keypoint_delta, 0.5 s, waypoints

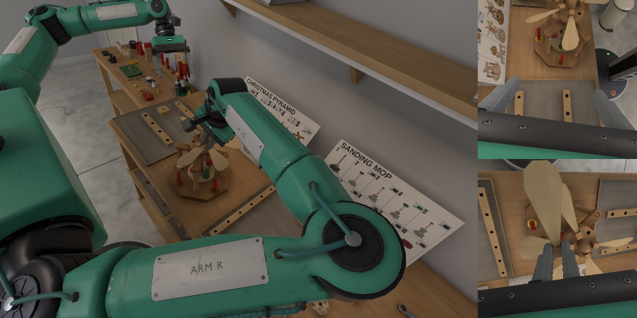R -25 475 472, -19 96 20, -75 -28 60, 13. L -176 444 801, 32 79 -53, -85 -1 -53, 110. Base. Camera 773, 11 74 66, 99 -14 0

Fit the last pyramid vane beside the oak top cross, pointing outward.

R438455585516502467554517466 L500500500496500498504500503 B500500500
